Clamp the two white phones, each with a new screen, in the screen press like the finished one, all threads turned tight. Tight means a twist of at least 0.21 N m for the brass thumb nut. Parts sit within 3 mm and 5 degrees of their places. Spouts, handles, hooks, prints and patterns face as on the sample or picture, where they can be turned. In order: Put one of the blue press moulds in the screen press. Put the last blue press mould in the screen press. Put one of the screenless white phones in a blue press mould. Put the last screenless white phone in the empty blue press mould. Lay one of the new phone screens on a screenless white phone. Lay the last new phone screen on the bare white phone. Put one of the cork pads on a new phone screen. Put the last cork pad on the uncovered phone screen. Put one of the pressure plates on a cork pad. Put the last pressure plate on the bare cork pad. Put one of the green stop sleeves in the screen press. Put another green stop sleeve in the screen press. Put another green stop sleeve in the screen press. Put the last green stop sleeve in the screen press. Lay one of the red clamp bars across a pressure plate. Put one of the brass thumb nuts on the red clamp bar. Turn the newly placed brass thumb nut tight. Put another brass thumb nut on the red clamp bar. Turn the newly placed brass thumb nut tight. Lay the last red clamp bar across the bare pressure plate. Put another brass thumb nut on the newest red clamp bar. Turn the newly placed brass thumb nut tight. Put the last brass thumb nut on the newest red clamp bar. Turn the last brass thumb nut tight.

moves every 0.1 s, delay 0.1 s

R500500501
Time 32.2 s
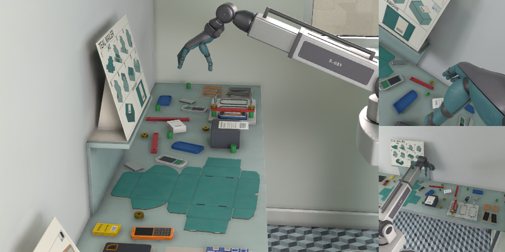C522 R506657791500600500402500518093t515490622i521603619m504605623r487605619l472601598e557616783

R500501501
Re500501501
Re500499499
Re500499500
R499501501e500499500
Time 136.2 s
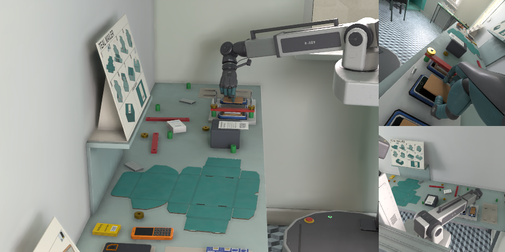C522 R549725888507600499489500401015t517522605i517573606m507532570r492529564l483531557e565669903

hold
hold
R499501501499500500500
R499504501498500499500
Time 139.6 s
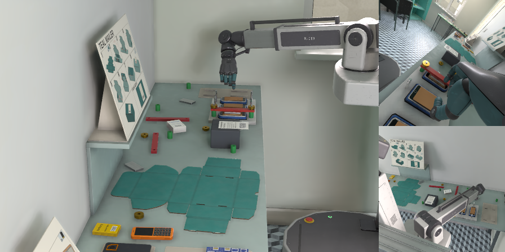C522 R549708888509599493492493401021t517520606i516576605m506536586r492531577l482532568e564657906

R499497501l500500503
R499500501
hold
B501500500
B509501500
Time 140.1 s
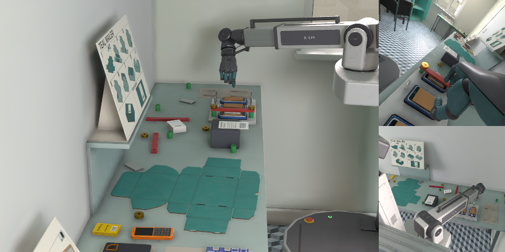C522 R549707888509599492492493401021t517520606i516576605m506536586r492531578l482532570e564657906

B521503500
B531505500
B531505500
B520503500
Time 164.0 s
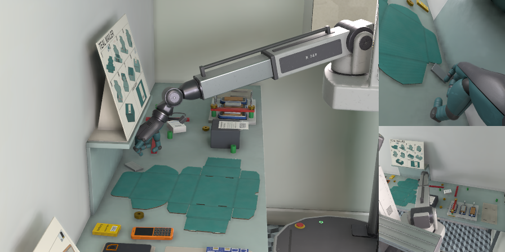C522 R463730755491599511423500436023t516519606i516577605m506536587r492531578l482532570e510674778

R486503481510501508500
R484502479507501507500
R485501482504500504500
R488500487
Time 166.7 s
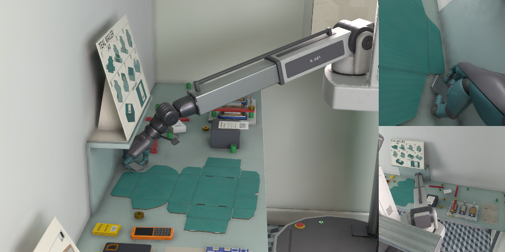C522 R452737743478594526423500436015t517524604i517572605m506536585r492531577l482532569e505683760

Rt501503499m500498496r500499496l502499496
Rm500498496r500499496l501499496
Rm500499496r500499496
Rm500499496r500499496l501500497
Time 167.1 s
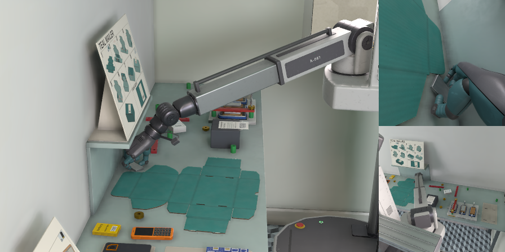C522 R452737743478594526423500436013t517525604i517572605m506533581r492530573l483531565e505683760

R500500501m500499496r500499496
R503493502
R508485504i500496499m500500497r500500497l500501499
R521479509t500502500i500497500m500501499
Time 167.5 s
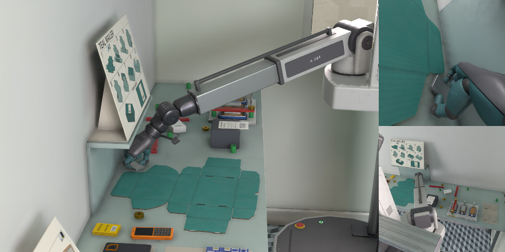C522 R454734744478594526423500436012t517525604i517572605m506532576r492528569l484530561e506680761

R535477515500499500500m500501501r499501499l500501501
R542478523l500500502
R541479531500498500500t500502499m500501502l500500503
R537481538500497500500t500504499i501497499
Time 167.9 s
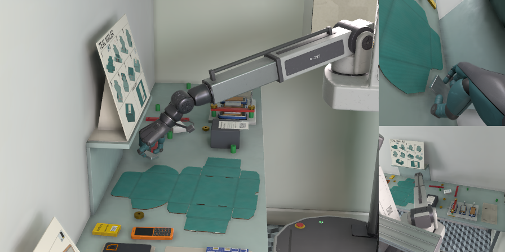C522 R470725752477594526425499434013t517524605i517571606m506533576r492529569l483531561e522672770

R533482543500496499500i501496499r500500499l501500501
R530484546500494499500t500505498m500500499r500500498
R529485548500494499500m500499498r500500497l501500499
R527485549500494500500
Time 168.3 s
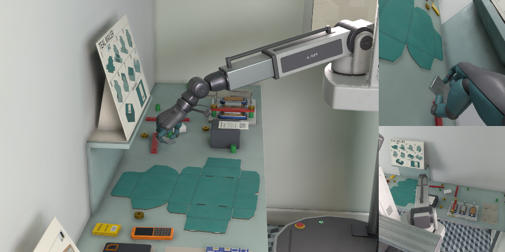C522 R482719767475594524429499429013t517525604i518571606m506534577r492529570l483531562e533667783

R526485549500493500500m500499498r500500497
R526486550501492499500i500496498r500500497
R526486549501492499500
R526487549500492499500
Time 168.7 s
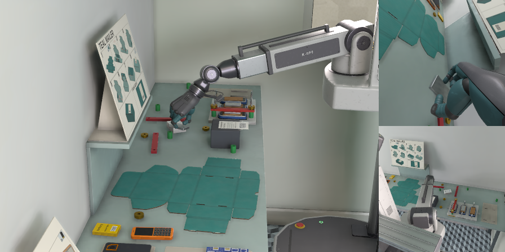C522 R493713787473594522437500422012t517525604i517571605m506533575r492529568l483531560e544661803

R526488551500492500500
R525490552500492500500
R524492552500492499500
R523494552501492499500
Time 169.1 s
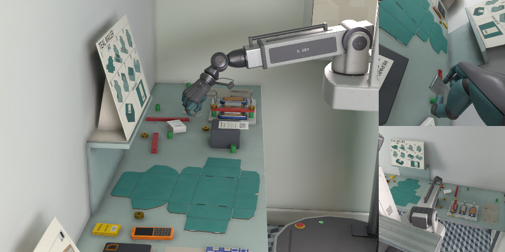C522 R504709807470594518446499416012t517525604i517571605m506532574r492529568l483531560e555657822

R523495553501492499500
R523496554500491499500
R522497554500491499500
R521499554501492499500
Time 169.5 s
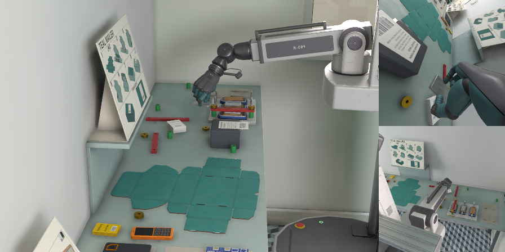C522 R515706828468594514458499409012t517525604i517571605m506532574r492529568l483531560e562655841

R521499554501492499500
R521499554500492499500
R521500555500492499500
R521500554501492499500
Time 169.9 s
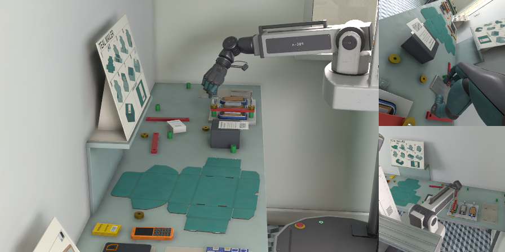C522 R524706850466594510468499405012t517525604i517571605m506532574r492529568l483531560e568654861

R521500554501492499500
R521499554501493499500
R521500555500493499500
R522500555500493499500
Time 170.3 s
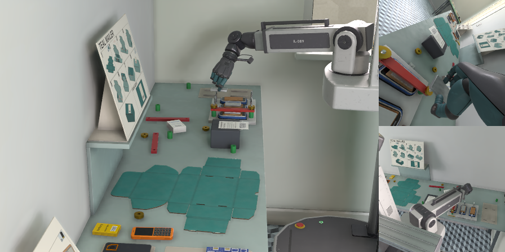C522 R533705871465593507479499402012t517525604i517571605m506532574r492529568l483531560e573654880

R522500555501494498500
R521502554501494498500
R521506553501495499500
R520515551501496499500
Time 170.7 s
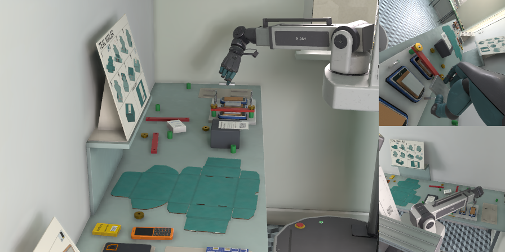C522 R543705893465594503488499401012t517525604i517571605m506532574r492529568l483531560e577654900

R518525546
R513536535
R508541523
R504536512
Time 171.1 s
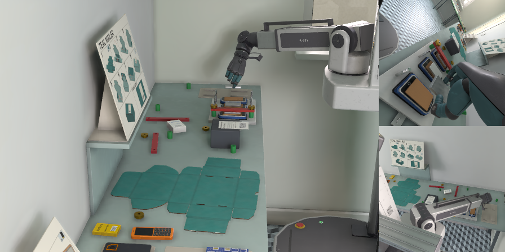C522 R550717909465594503491499400012t517525604i517571605m506532574r492529568l483531560e582662916

R501525505
R500512501
R499504500
Rt500503499i500497500m500501501r500500499
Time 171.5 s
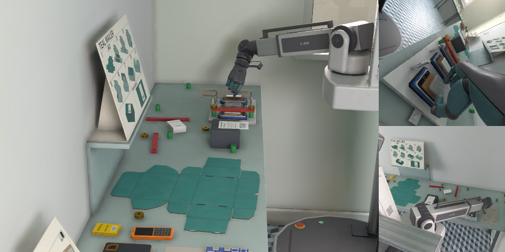C522 R551726911466594503491500400012t517525604i517571605m506532574r492529568l483531560e582671919

Rm500501502r499500500l501500502
Rr500500501l500500503
Rm500500502
hold
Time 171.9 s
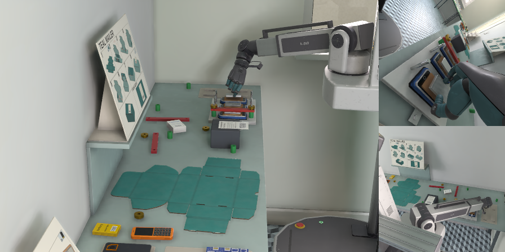C522 R551726911466594503491500400013t517525604i517572606m506533577r492529569l483531562e582671919

R499500499
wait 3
R499501500
R499503499501500498500
R499505499502500497500
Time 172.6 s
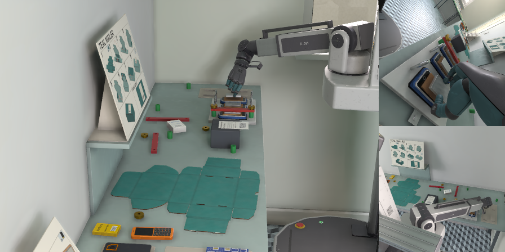C522 R551726911466594503491500400013t517525604i517572606m506533577r492529569l482531562e582671919

R500506499502500497500
R500505499502501497500
R500503499
R499502500
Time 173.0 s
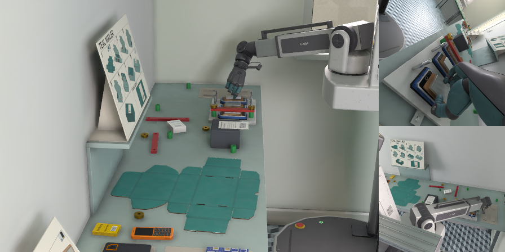C522 R551728911470595506490504401013t517525604i517572606m506533577r492529569l482531562e580672917

R499502500
R499502500t500501500i500498499r499500500
R500502500t500500501i500499500r500501500l501500500
Rt500499500i500501500r500500499l500500499
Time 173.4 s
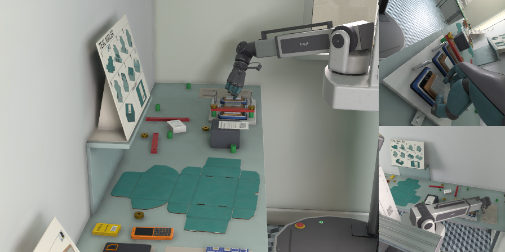C522 R551729911470595507490504401013t517524604i517572606m506533577r492530570l483531562e580672917

R499500500t500499500r500500499l500500499
Rt500499500i500502500l500500501
Rt500498501l500500501
Rt500496502i500504500
Rt500497501m500501504r500501503l500500504
Ri500502499m500502507r500500505l501500505
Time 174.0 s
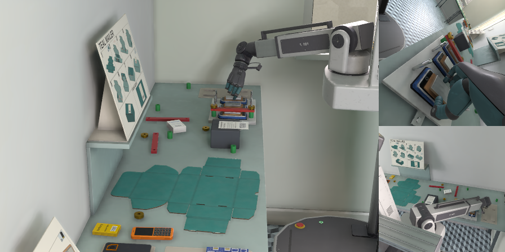C522 R551729911470595507490504401019t517520606i517576606m506533578r492530570l482530563e580672917

Rm500502508r500500505l501500505
Rm500502506r500500504l501501504
Rr499501503
Rl500501502
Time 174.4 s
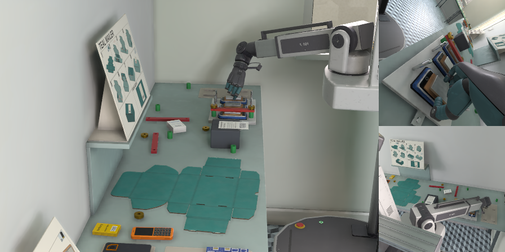C522 R551729911470595507490504401021t517520605i517576605m506536586r492530576l482531568e580672917

Rm500501501r499501502l500501502
Rr500501501
Rl500501502
R499499500
R499494500
R499487500500500497500
R497479501497500487500
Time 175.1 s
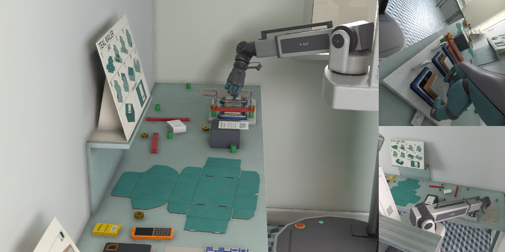C522 R551727911470595507490504401021t517520605i517576605m506536587r491532579l482532570e580670917

R496477501495500479500
R496485501497500484500
hold
R499499500
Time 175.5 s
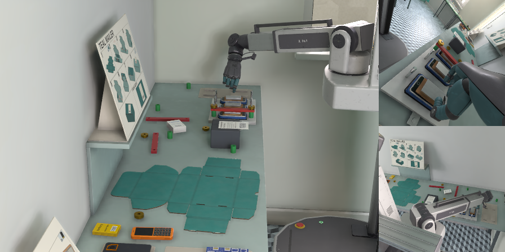C522 R551720911491600502491502400021t517520605i517576605m506536587r491532579l482532570e571665919

hold
hold
Rt516508504i499511504m499504507r500500502
Rt539526501i501532505m498529530r498510519l499503507
